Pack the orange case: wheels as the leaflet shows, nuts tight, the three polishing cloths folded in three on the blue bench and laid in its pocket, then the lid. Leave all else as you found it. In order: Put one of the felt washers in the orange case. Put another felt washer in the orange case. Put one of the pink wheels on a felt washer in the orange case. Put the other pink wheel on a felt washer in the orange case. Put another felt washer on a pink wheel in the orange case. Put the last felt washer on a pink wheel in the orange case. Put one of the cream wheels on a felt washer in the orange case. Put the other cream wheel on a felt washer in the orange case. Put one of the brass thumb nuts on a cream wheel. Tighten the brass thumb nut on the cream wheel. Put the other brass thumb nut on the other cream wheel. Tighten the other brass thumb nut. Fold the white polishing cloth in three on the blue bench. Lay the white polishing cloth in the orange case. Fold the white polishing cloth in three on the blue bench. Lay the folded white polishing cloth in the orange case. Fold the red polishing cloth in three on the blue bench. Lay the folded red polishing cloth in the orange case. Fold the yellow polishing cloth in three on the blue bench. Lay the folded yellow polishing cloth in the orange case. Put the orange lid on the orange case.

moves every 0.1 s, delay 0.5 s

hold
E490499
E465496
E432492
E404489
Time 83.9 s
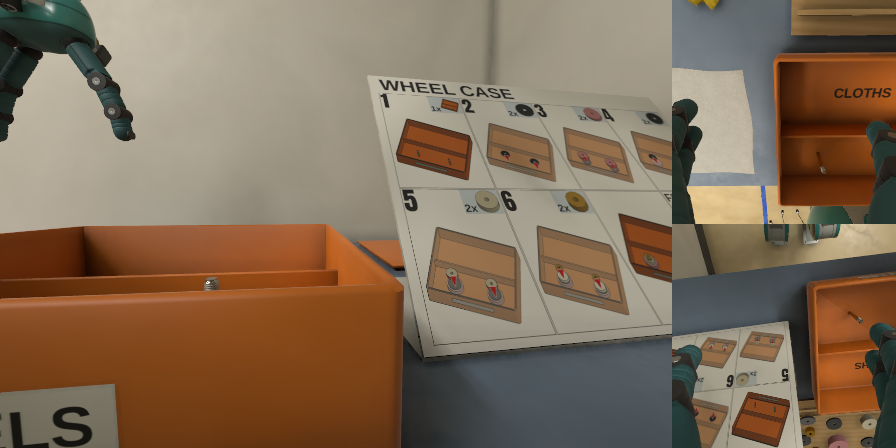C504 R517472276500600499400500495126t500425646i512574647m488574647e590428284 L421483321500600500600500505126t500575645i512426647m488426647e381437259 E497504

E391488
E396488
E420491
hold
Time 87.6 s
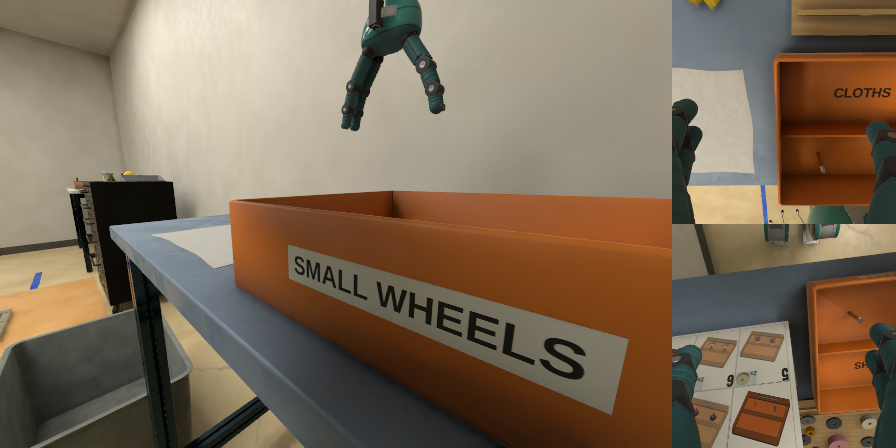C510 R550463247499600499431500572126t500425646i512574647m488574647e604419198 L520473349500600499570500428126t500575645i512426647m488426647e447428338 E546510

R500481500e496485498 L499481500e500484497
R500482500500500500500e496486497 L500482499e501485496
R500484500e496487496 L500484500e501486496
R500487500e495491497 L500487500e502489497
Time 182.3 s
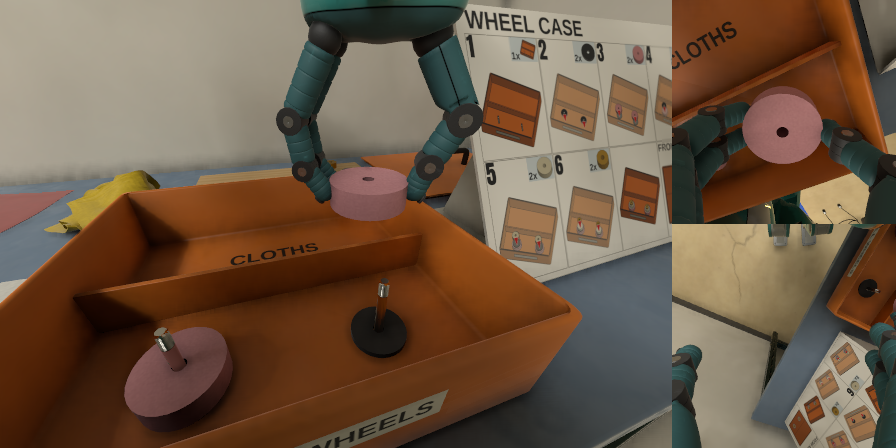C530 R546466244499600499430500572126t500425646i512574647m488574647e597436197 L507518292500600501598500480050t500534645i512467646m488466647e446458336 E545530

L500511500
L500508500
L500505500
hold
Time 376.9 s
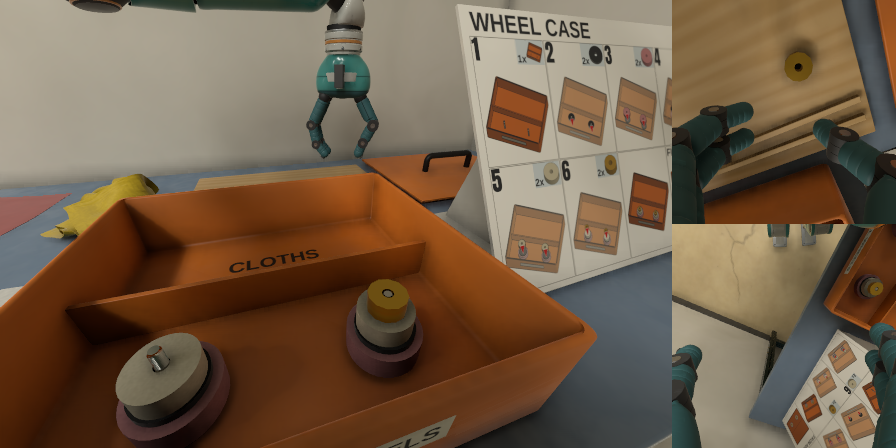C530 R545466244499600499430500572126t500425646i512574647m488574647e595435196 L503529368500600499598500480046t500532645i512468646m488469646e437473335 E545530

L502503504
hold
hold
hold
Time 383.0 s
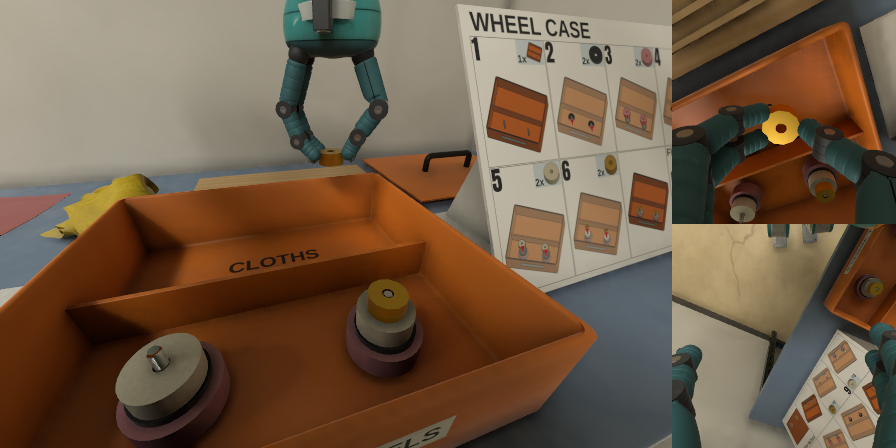C530 R545466244499600499430500572126t500425646i512574647m488574647e595435196 L498517320500600500598500480021t500519644i512481646m488481646e424466334 E545530

B451521501
B459518500
B471513500
L503500501 B484507500
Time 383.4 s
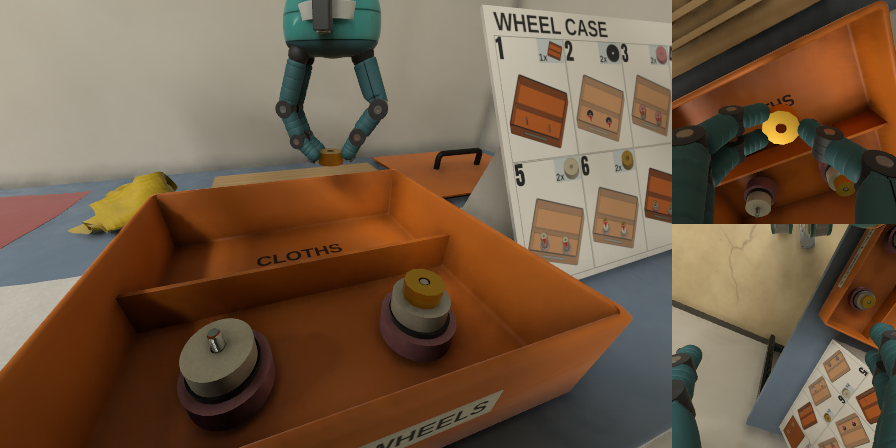C530 R542465245499600499429500570126t500425646i512574647m488574647e590434197 L493516321500600500598500481021t500519644i512481646m488481646e417464331 E545530

hold
L504500501500500501500
hold
hold
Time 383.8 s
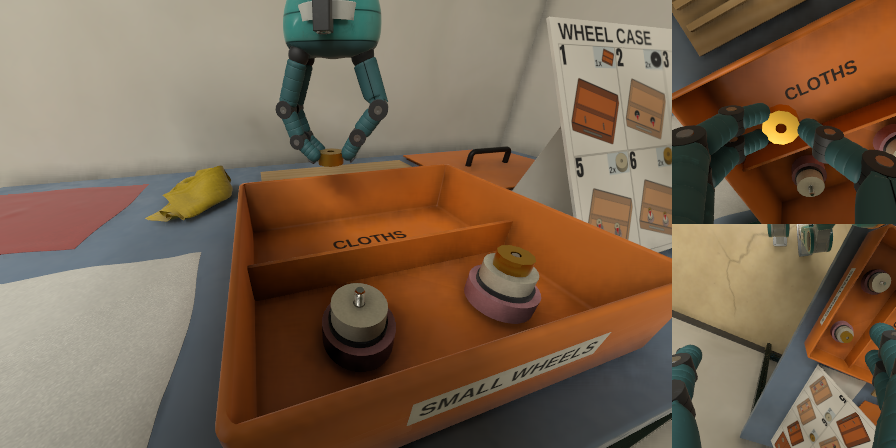C530 R545466244500600500429500571126t500425646i512574647m488574647e597436197 L497518320500600500598500481021t500519644i512481646m488481646e424466332 E545530

hold
hold
hold
hold
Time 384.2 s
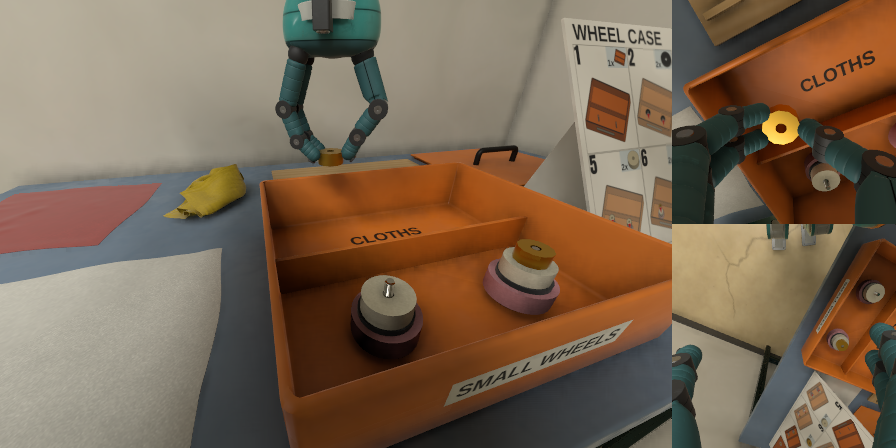C530 R544464247499600499429500571126t500425646i512574647m488574647e595433200 L496515323500600500598500481021t500519644i512481646m488481646e423464336 E545530

L501500496
L502499491
L505499486
L507500482
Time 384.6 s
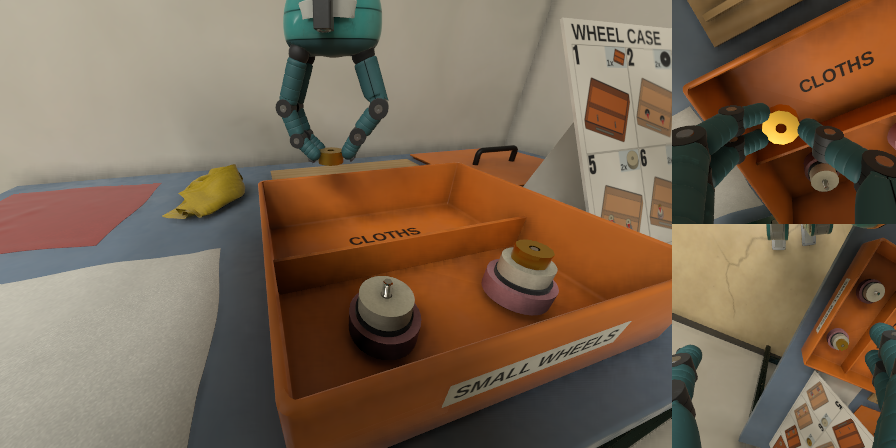C530 R543464247500600499429500571126t500425646i512574647m488574647e595433200 L496515323500600500598500481021t500519644i512481646m488481646e423463336 E545530

L508501477
L509500473
L510500471
L510500471500500499500
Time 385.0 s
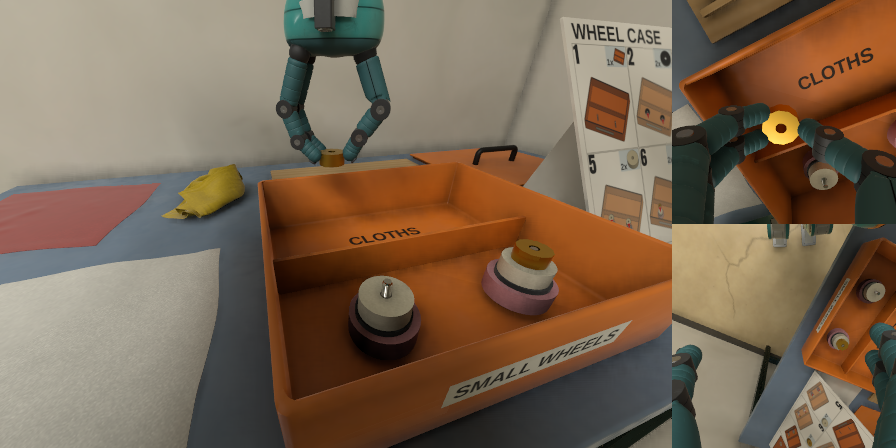C531 R543464247499600499429500571126t500425646i512574647m488574647e595433200 L496515321500600500598500481021t500519644i512481646m488481646e424464336 E545530

L510501470
L509502470
L509504471
L508506472
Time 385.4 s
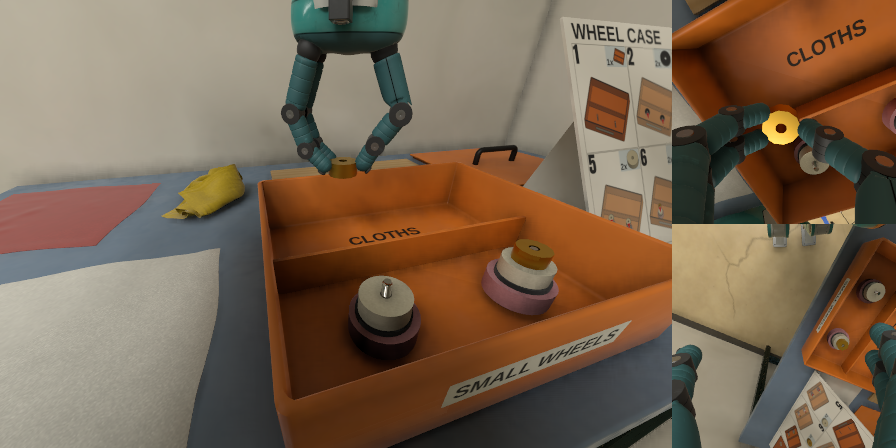C531 R544464247499600499429500571126t500425646i512574647m488574647e595433200 L499515311499600500598501481021t500519644i512481646m488481646e430466337 E545530

L506510475
L505514480
L503516489
L501517496
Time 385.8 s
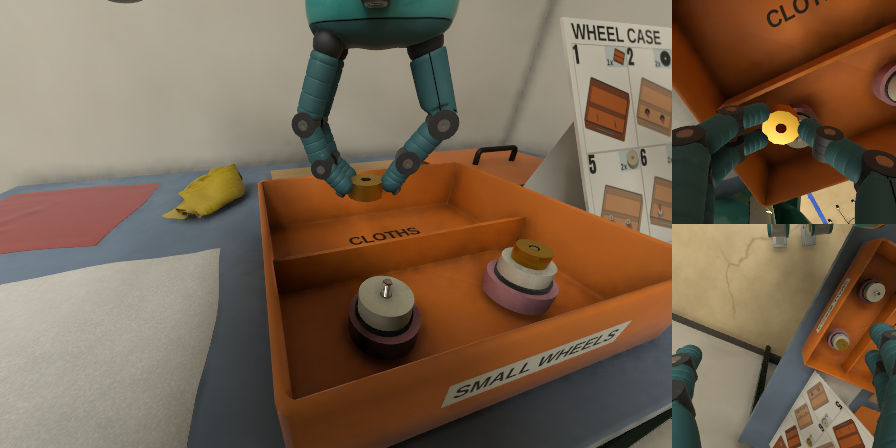C531 R544464247499600499429500571126t500425646i512574647m488574647e595433200 L504516297500600500598500481021t500519644i512481646m488481646e444469338 E545530

L500515499
L500511500
hold
hold
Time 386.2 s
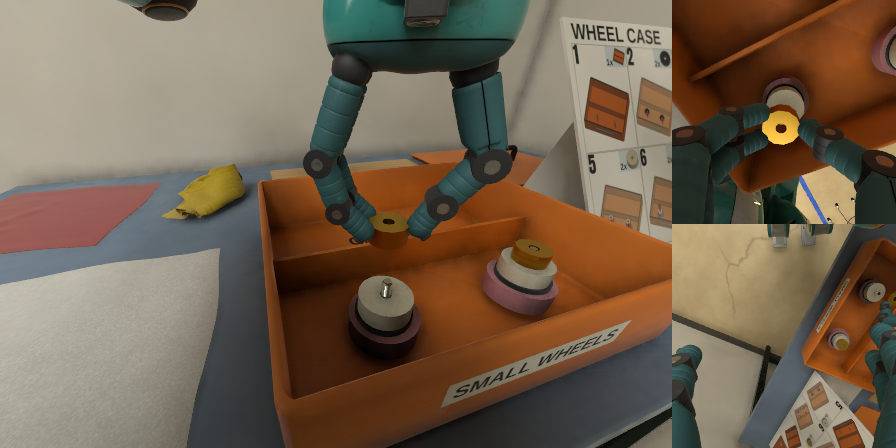C531 R544464247499600499429500571126t500425646i512574647m488574647e594433200 L506521287500600500598500481021t500519644i512481646m488481646e452474337 E545530

hold
L500500500
hold
hold
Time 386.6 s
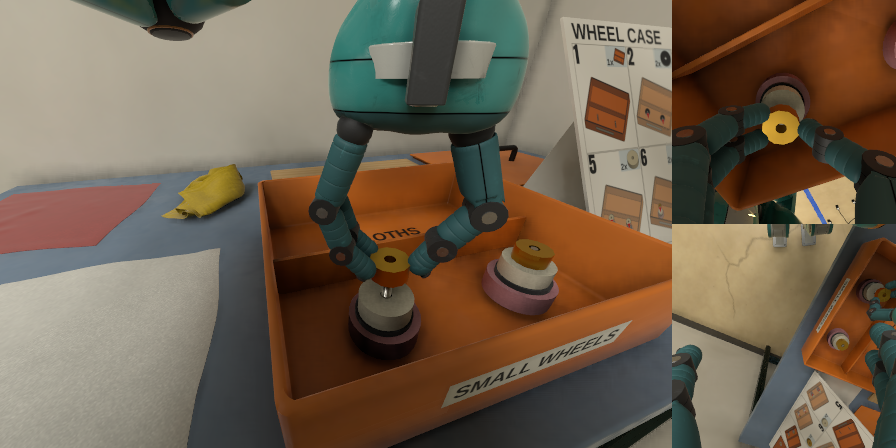C531 R544464247499600499429500571126t500425646i512574647m488574647e595433200 L506527286500600500598500481021t500519644i512481646m488481646e451477336 E545530

L500501500
hold
L500502500
L500502500
L500502500
L500502500
L500502500
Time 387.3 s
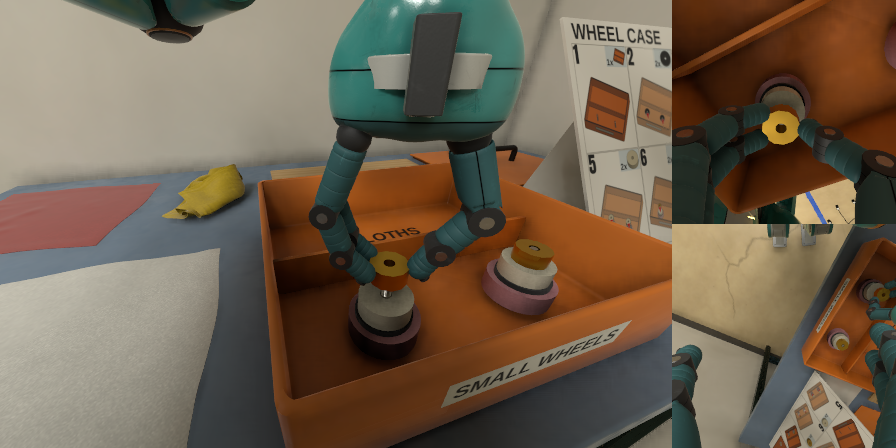C531 R544464247499600499429500571126t500425646i512574647m488574647e594433200 L506527287500600500598500481021t500519644i512481646m488481646e451477336 E545530

L500502500
L500502500
L500502500
L500502500
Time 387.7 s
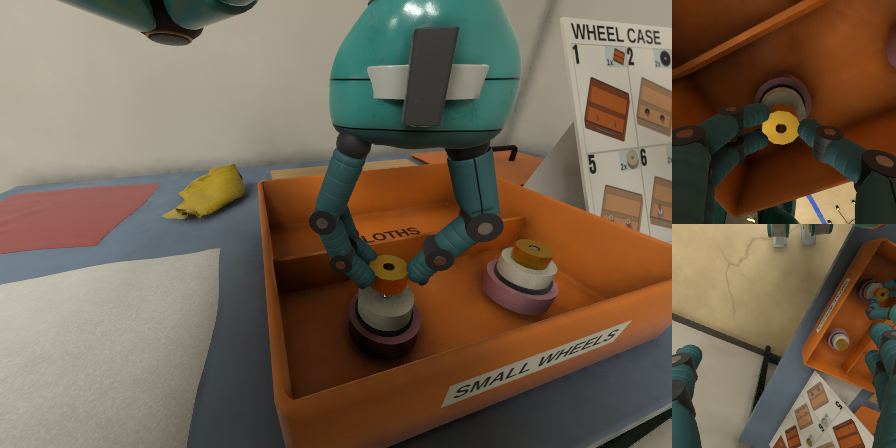C531 R544464247499600499429500571126t500425646i512574647m488574647e595433200 L506528287500600500598500481021t500519644i512481646m488481646e451478336 E545530

L500502500
L500502500
L500502500
L500502500
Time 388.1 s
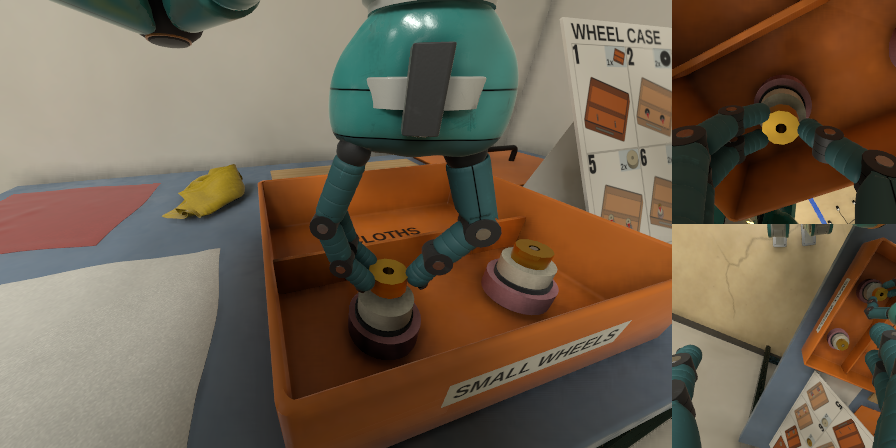C531 R544464247499600499429500571126t500425646i512574647m488574647e594433200 L506529287500600500598500481021t500519644i512481646m488481646e451478336 E545530

L500502500
L500503500
L500500500
hold
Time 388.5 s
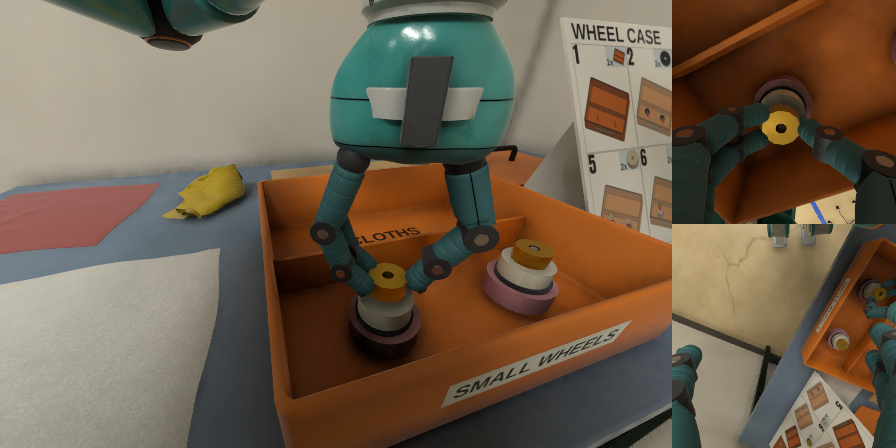C531 R544464247499600499429500571126t500425646i512574647m488574647e594433200 L506530286500600500598500481021t500519644i512481646m488481646e451479336 E545530

hold
hold
hold
L500500500
L500500500500504500500
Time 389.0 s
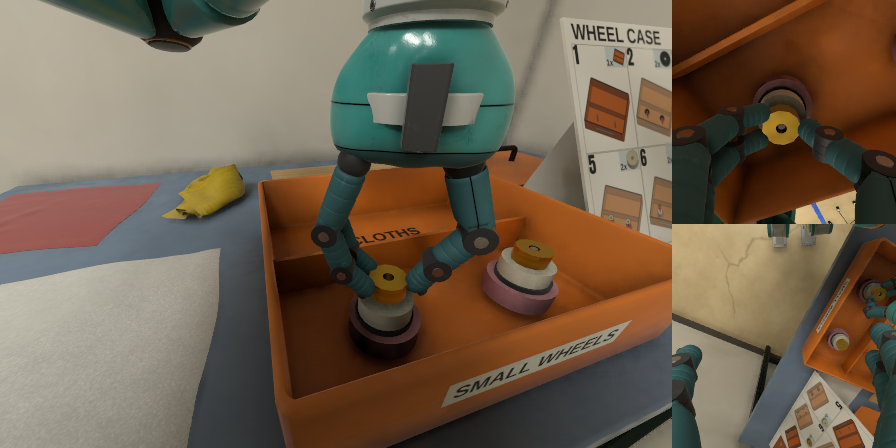C530 R544464247499600499429500571126t500425646i512574647m488574647e595433200 L507530286500600500598500481021t500519644i512482646m488481646e451479336 E545530

L500500500500513500500
L500500500500524500500
L500500500500535500500
L500500500500541500500
L500500500500543500500
L500500500501544500500
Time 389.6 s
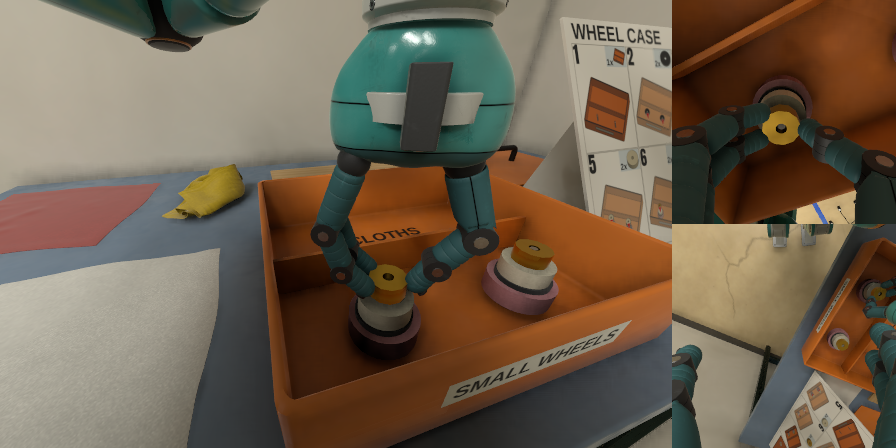C531 R544464247499600499429500571126t500425646i512574647m488574647e595433200 L507530286500600500598500478021t500519644i512481646m488481646e451479336 E545530

L500500500501544500500
L500500500500544501500
L500500500500543501500
L500500501500543500500t500492498i500508498
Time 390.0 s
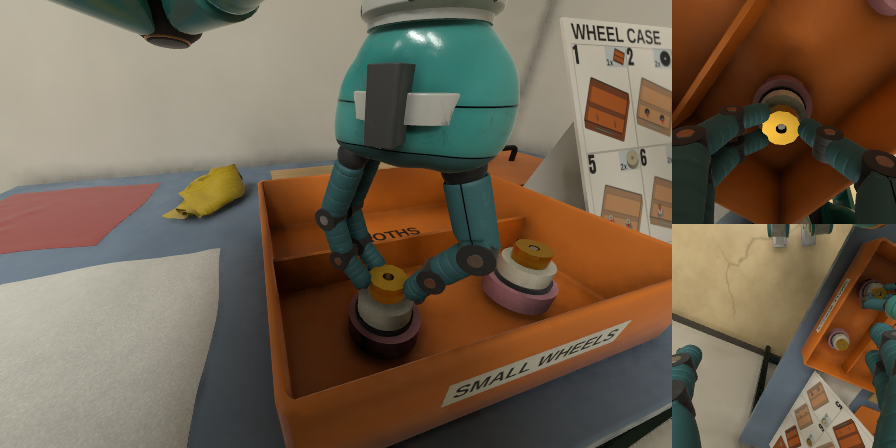C530 R544464247499600499429500571126t500425646i512574647m488574647e595433200 L506530286500600500576500436021t500519644i512481646m488481646e451478336 E545530

L500500501500544500500
L501500500500544500500
L501500500500544501500
L501500500501544500500
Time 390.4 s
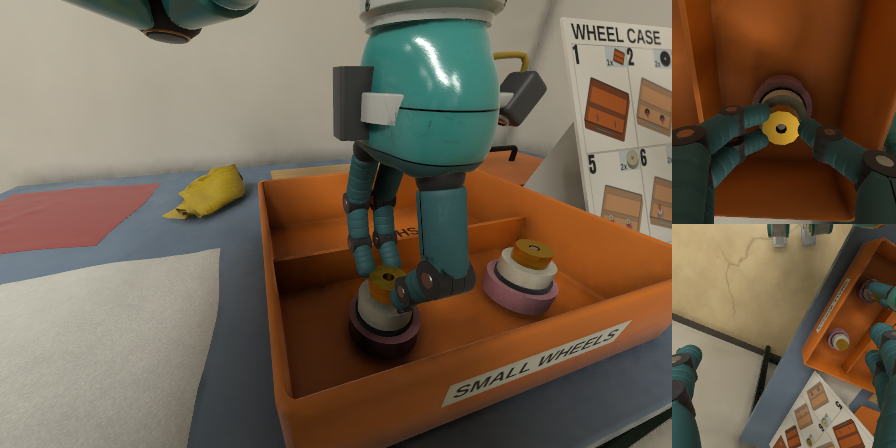C530 R544464247499600499429500571126t500425646i512574647m488574647e595433200 L506530286500600500520500402021t500519644i512481646m488481646e451477336 E545530

L501500500501544500500
L501500500500544500500
L501500500500544501500
L501500500500544501500t500490497i500506498m500505499e500494501
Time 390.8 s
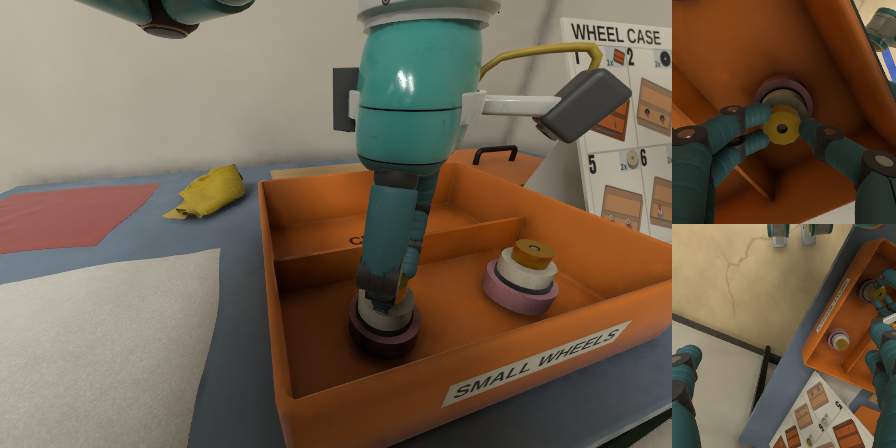C530 R544464247499600499429500571126t500425646i512574647m488574647e595433200 L506530286500600500456500410021t500520645i512482646m488481646e451476337 E545530

L501500500500544500500
L501500500500539500500
L501501500500531500500
L501501500500520500500
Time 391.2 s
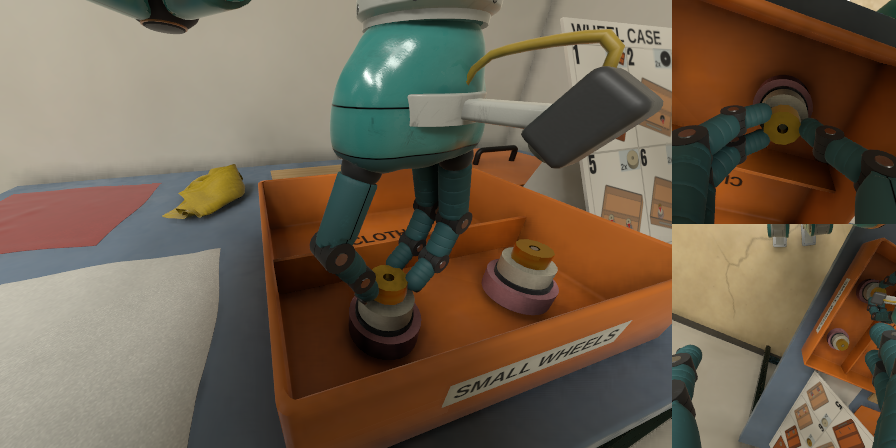C531 R544464247499600499429500571126t500425646i512574647m488574647e595433200 L506530286500600500407500464021t500520645i512483646m488482646e451474337 E545530

L501500499500509500500
hold
hold
Lt500494498i500503499m500503499
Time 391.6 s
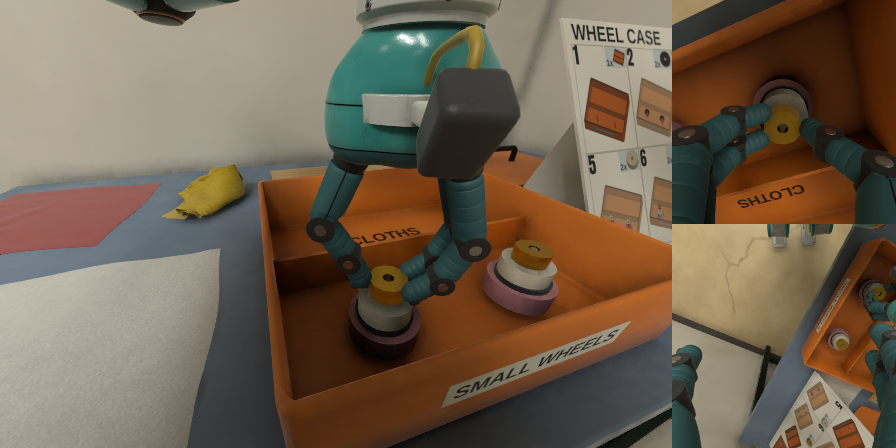C531 R544464247499600499429500571126t500425646i512574647m488574647e595433200 L506530287500600500402500519021t500520645i512483646m488482646e451473337 E545530

Lt500499500i500501500m500501500
Lt500501500i500499500m500499500
Lt500503500i500497500m500497500
L500501500t500503500i500496500m500495500
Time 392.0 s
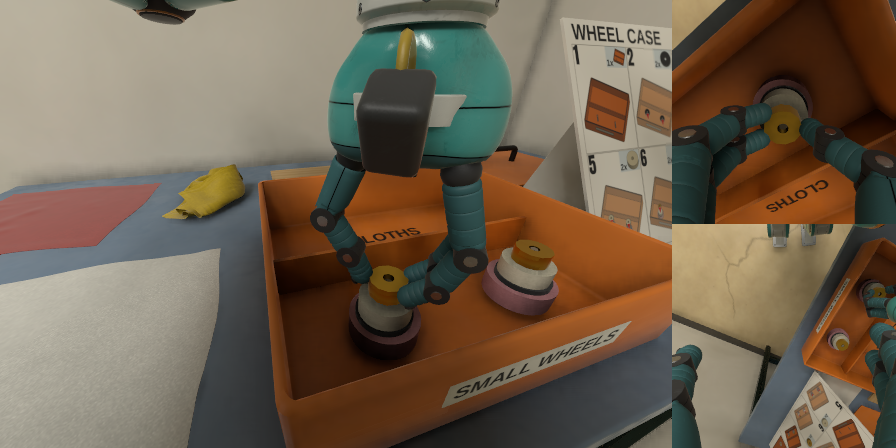C531 R544464247499600499429500571126t500425646i512574647m488574647e595433200 L506530287500600500407500536023t500522646i512482646m488481646e451473337 E545530

L500501500t500504500i500493500m500494500
Lt500504500
Lt500502500m500497500
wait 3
Li500499500
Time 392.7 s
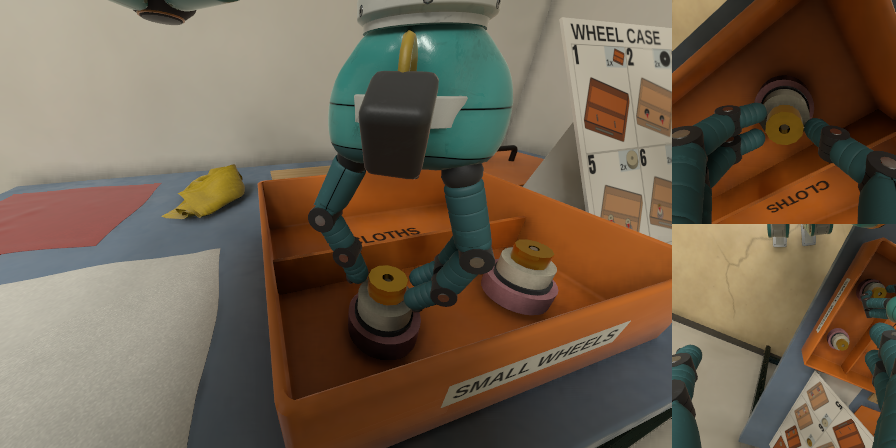C531 R544464247499600499429500571126t500425646i512574647m488574647e594433200 L506530286500600500407500536031t500526646i512477646m488477646e451473337 E545530

L500500500500497500500m500499500
L500500500500490500500
L500500500500481500500
L500500500500470500500
L500500499500461499500
L500500499500456499500
L500500499500454499500
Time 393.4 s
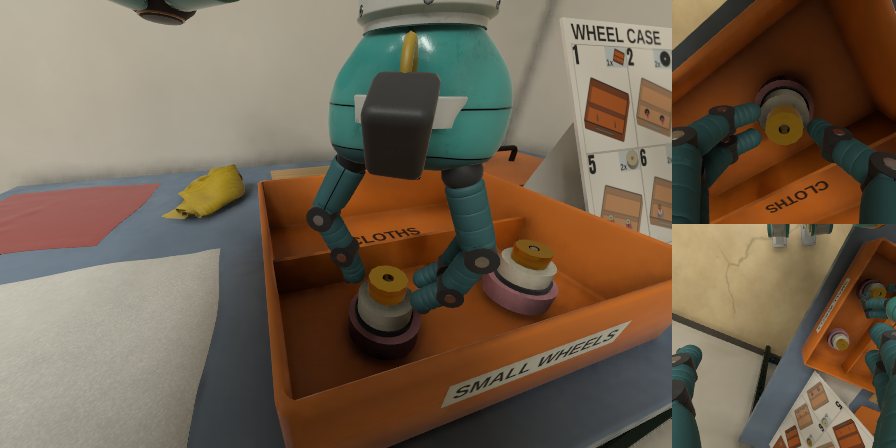C531 R544464247499600499429500571126t500425646i512574647m488574647e594433200 L506530286500600500406500534036t500527646i512474646m488475646e451473337 E545530

L501500500499453499500e501500500
L501500500499453500500
L500500500500453500500
L500500499500453499500
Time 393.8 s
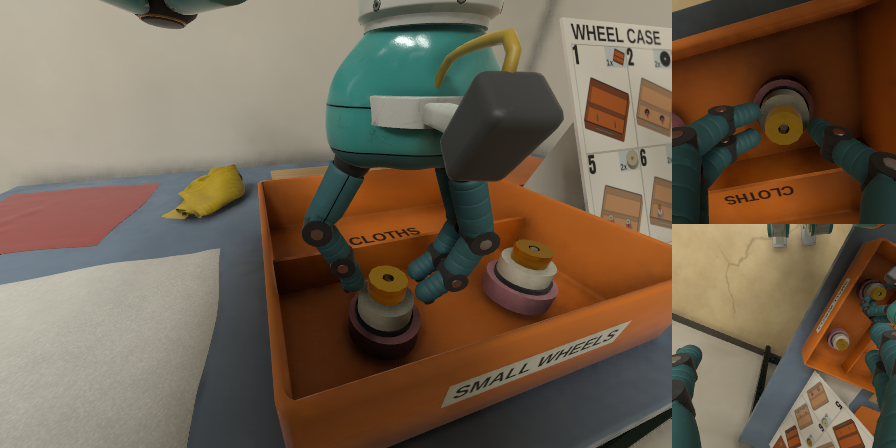C531 R544464247499600499429500571126t500425646i512574647m488574647e594433200 L506530286500600500401500484036t500527646i512474646m488474646e451474337 E545530

L500500499500453499500
L501500500500453500500
L501500501500453500500
L500500501500453499500
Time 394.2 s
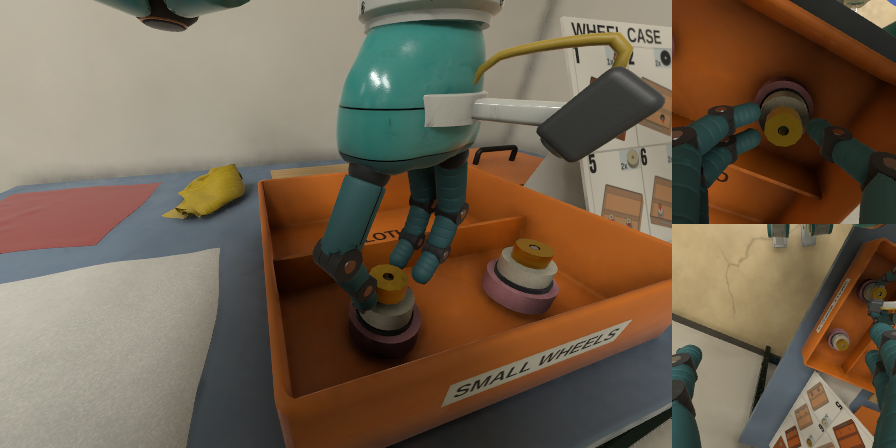C530 R544464247499600499429500571126t500425646i512574647m488574647e595433200 L506530286500600500436500423036t500527646i512474646m488474646e451475337 E545530

L500500500500453499500
L500500500499453499500
L501500500499453499500e499500499
L500500500500453500500
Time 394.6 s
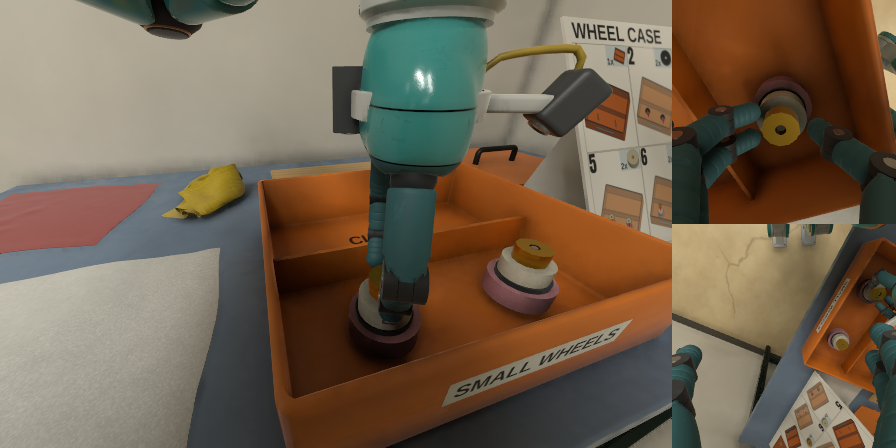C531 R544463247499600499429500571126t500425646i512574647m488574647e595433200 L506530286500600500492500400036t500527646i512474646m488474646e452476337 E545530

L500500500500453500500
L500501500500453500500
L500500501500453499500
L500500501500453499500
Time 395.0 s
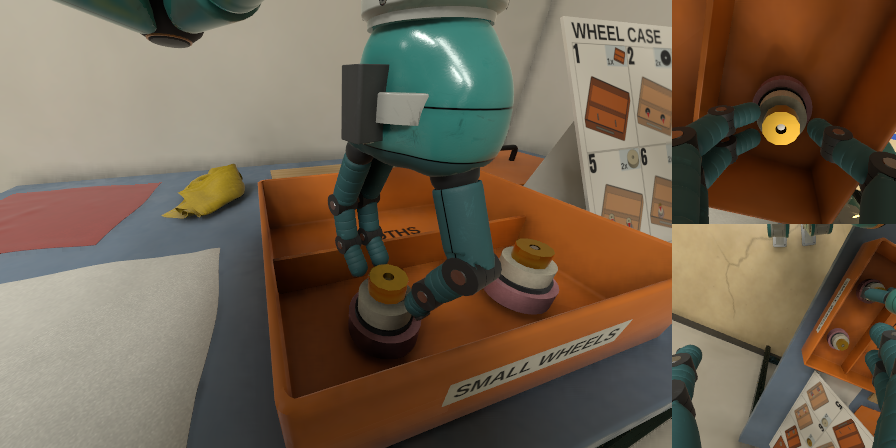C531 R544463247499600499429500571126t500425646i512574647m488574647e595433200 L506530286500600500559500420036t500527646i512474646m488474646e451478336 E545530

L500500501499453500500
L500500500499453500500
L499500500500453500500
L499500500500454499500
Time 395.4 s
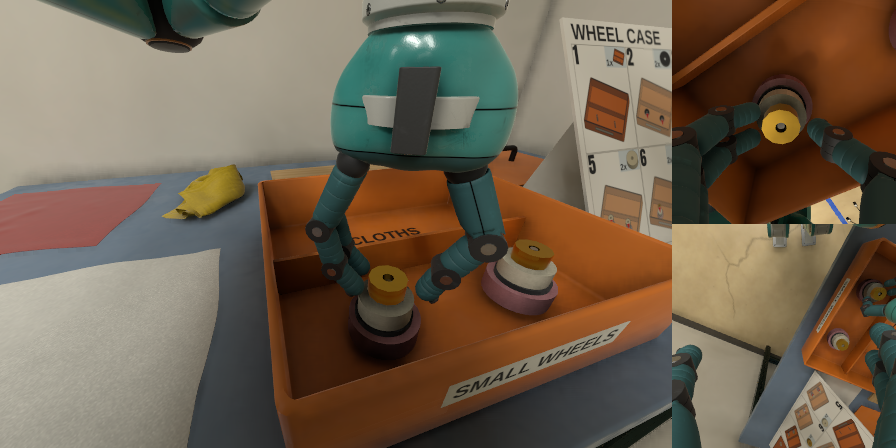C530 R544464247499600499429500571126t500425646i512574647m488574647e595433200 L507530286500600500599500487036t500527646i512474646m488474646e451480336 E545530

L500500500500453499500
L500500500500453500500e500501500
L500500500500453500500
L499500500500454500500
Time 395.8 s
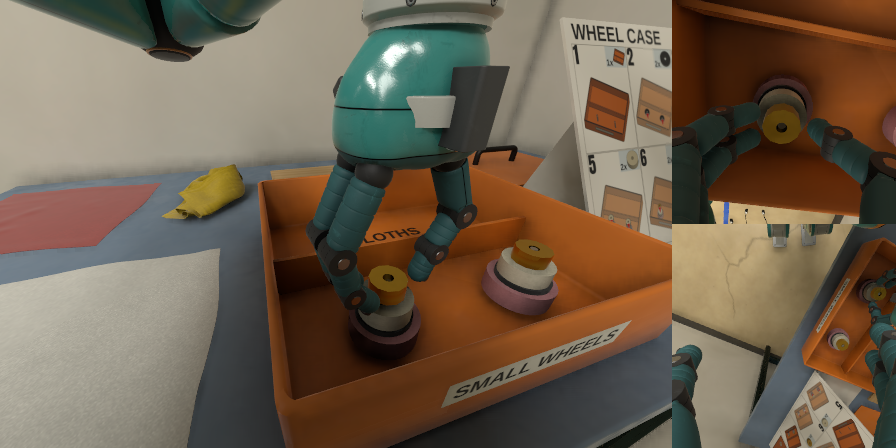C531 R544464247499600499429500571126t500425646i512574647m488574647e594433200 L507530286500600499588500548036t500527646i512474646m488474646e451482336 E545530

L499501500500457499500
L500500500500464499500
L500500500499474500500
L500500500500484500500
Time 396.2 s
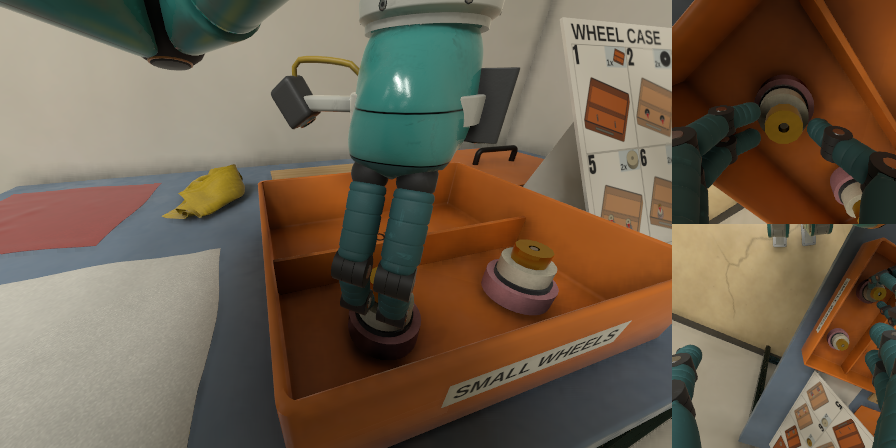C531 R544464247499600499429500571126t500425646i512574647m488574647e594433200 L506530286500600500536500593036t500527646i512474646m488474646e451483335 E545530

L500500500500493500500
L500500500500498500500
hold
hold
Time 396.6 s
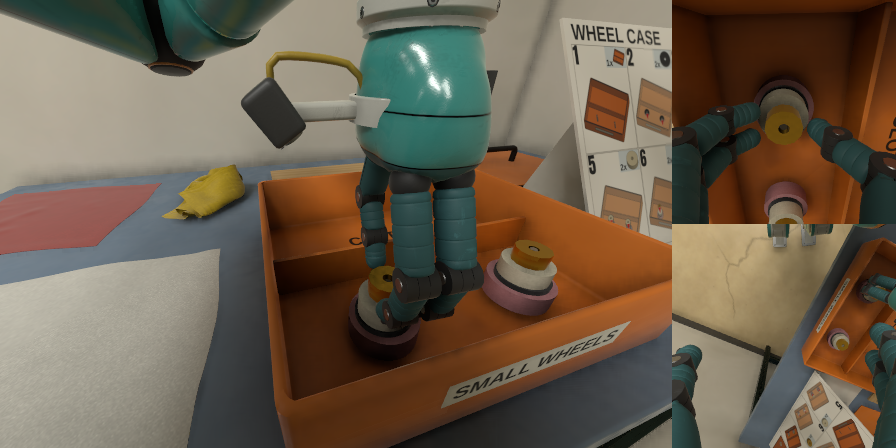C531 R544464247499600499429500571126t500425646i512574647m488574647e594433200 L506530286500600500473500596036t500527646i512474646m488474646e451485335 E545530

Lt500492500i500507500m500507500
Lt500488500i500511500m500511500
Li500511500m500511500
Lt500498499i500500499m500500499
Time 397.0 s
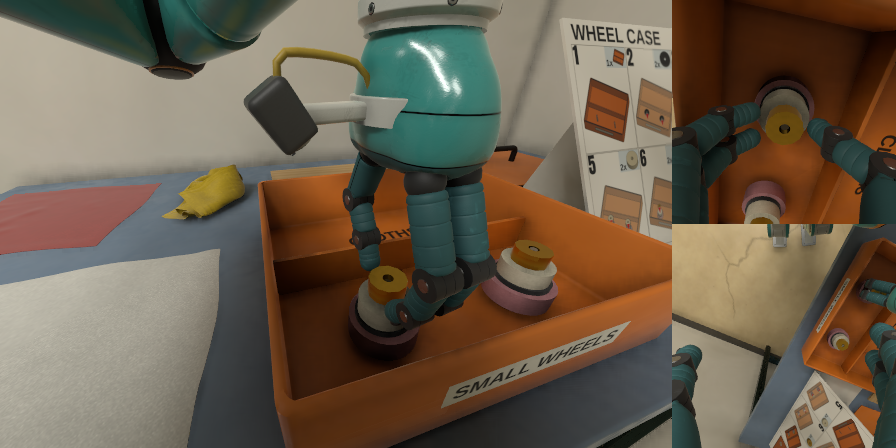C531 R544464247499600499429500571126t500425646i512574647m488574647e594433200 L506531286500600500459500591036t500527646i512474646m488474646e451486335 E545530

Lt500495497i500499499m500500499
Lt500491495i500502498m500503498
Li500504498m500504498
Lt500489496i500507498m500507498
Li500506499
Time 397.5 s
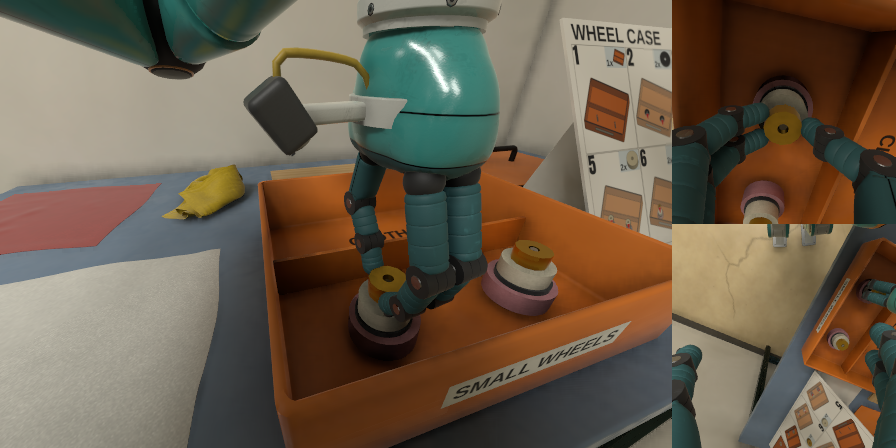C531 R543464247499600499429500571126t500425646i512574647m488574647e594433200 L506530287500600500459500591022t500521647i512482647m488481647e450486335 E545530

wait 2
L500499499500507500500
L500499499500515500500
L501499499500525500500
L501499499500534500500
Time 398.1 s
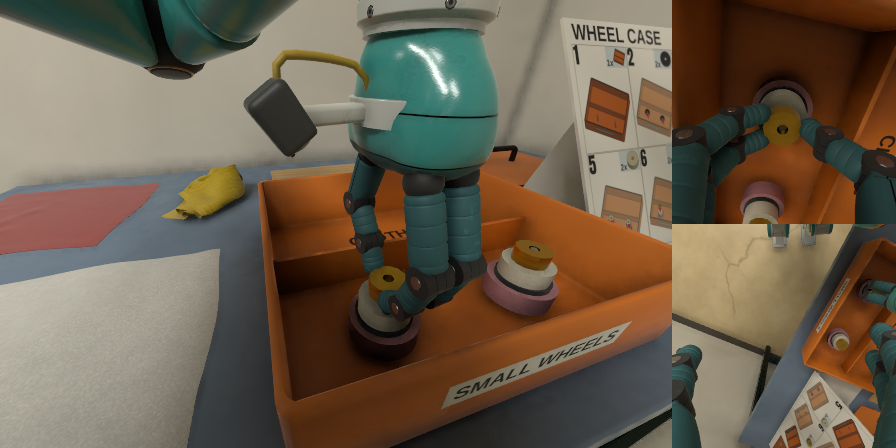C531 R544464247499600499429500571126t500425646i512574647m488574647e594433200 L506531287500600500459500591021t500520645i512482646m488482646e450486335 E545530

L500499499500540500500
L500499499500544501500
L501499499501546501500
L501499499500546500500
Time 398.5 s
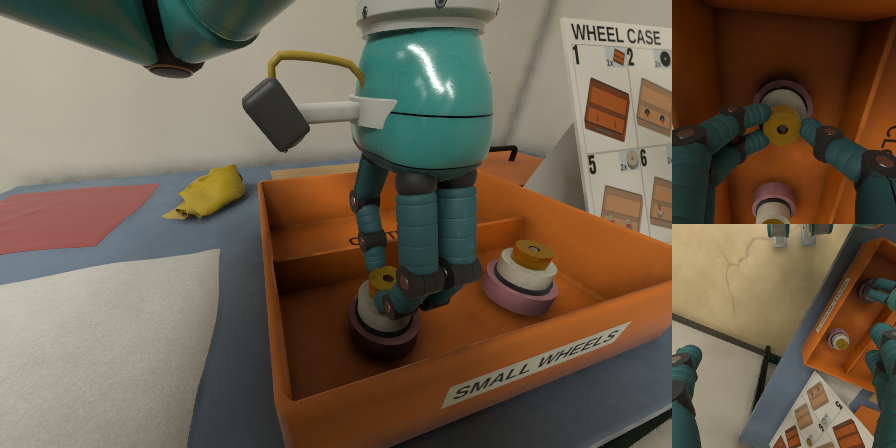C531 R544464247499600499429500571126t500425646i512574647m488574647e594433200 L506531287500600500474500596021t500520645i512482646m488482646e450485335 E545530

L500499499500546500500
L500499499500546500500
L500499499500545500500
L500499499501545500500
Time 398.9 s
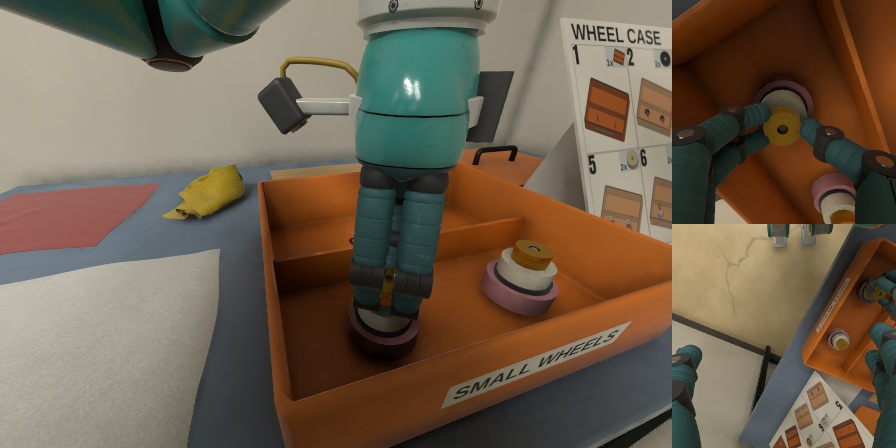C531 R544464247499600499429500571126t500425646i512574647m488574647e594433200 L506531287500600500534500594021t500520645i512482646m488482646e450484335 E545530

L500499499501546501500
L500499499500546501500
L500499499500545500500
L500499499500545500500e501493502
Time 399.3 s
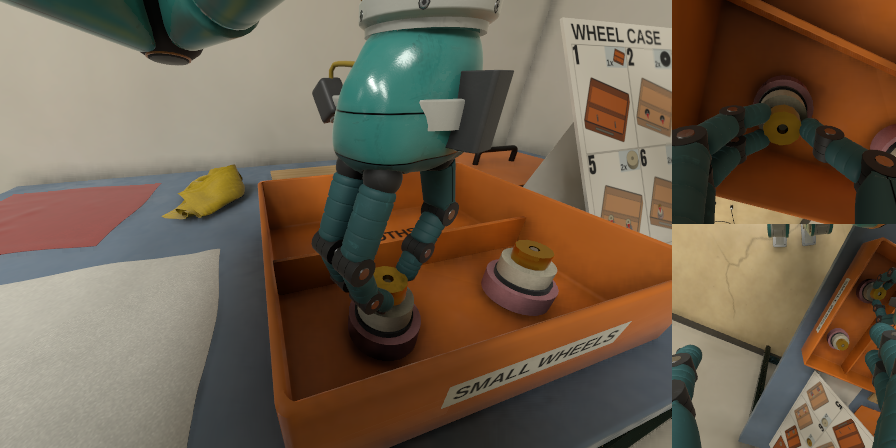C531 R544464247499600499429500571126t500425646i512574647m488574647e594433200 L506531286500600499590500543021t500520645i512482646m488482646e450482335 E545530

L500499499500546500500
L500499499500546500500
L500499499500546500500
L500500499501545500500
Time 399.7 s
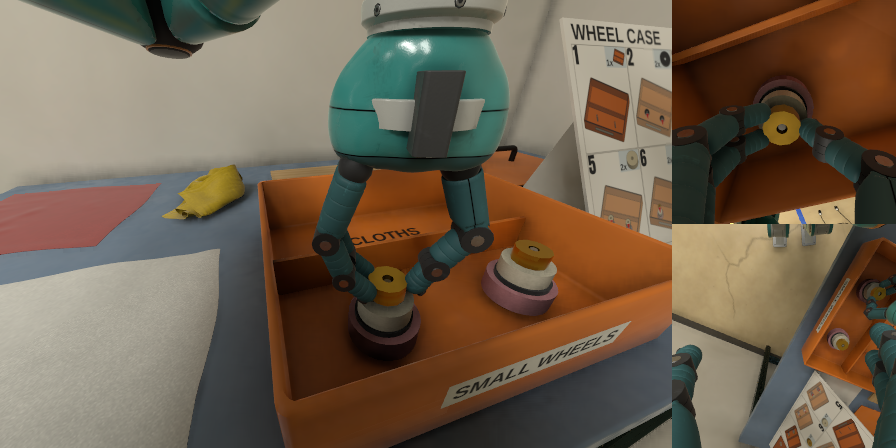C530 R548466247499600499429500570126t500425646i512574647m488574647e600435200 L511533286500600500599500485021t500520645i512482646m488481646e455483335 E545530

L500499499501545500500
L500499500500546501500
L500500500500546501500t500491497i500507497
L500499500500545500500
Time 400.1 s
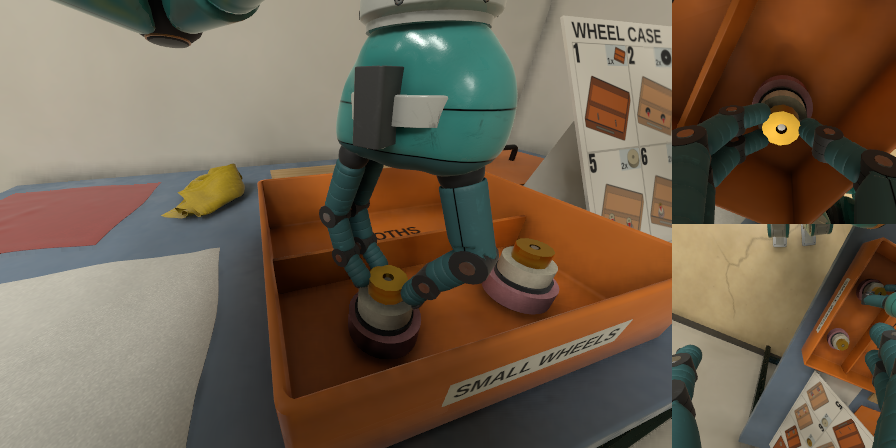C531 R544463247499600499429500571126t500425646i512574647m488574647e595433200 L506530286500600500566500425021t500520645i512481646m488481646e451478336 E545530

L500499500500546500500
L501499500500546501500
L501499500500545501500
L501499500500545500500
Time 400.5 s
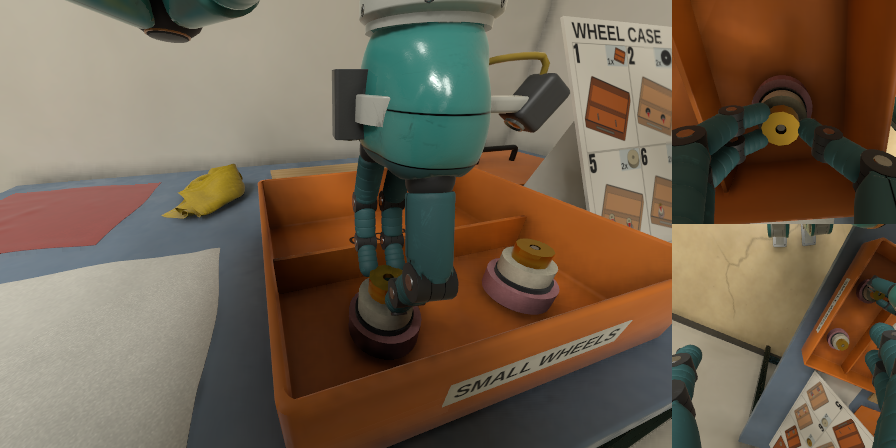C531 R544463247499600499429500571126t500425646i512574647m488574647e595433200 L506530286500600500503500400021t500519645i512481646m488481646e451477336 E545530

L501499500500546500500e499493500
L501499500501546500500
L501499499500545500500
L501500499500545500500
